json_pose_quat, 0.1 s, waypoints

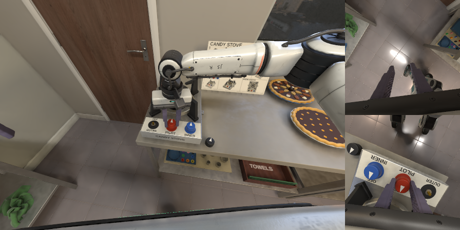R 448 -23 90, 0 1 -100, -4 100 1, 38. L 330 449 229, 0 0 -100, 54 -84 0, 44. Base. Camera 147 -6 494, 65 -5 -76, -7 -100 0
{"right": {"position": [0.448, -0.023, 0.090], "rotation": [0.001, -0.022, 1.000, 0.003], "gripper": 0.038}, "left": {"position": [0.330, 0.449, 0.229], "rotation": [0.001, 0.959, 0.283, -0.001], "gripper": 0.044}, "base": [0.000, 0.000, 0.000]}

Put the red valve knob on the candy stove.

{"right": {"position": [0.448, -0.023, 0.076], "rotation": [0.002, -0.022, 1.000, 0.001], "gripper": 0.028}, "left": {"position": [0.330, 0.449, 0.228], "rotation": [-0.001, 0.960, 0.281, 0.000]}, "base": [0.000, 0.000, -0.001]}
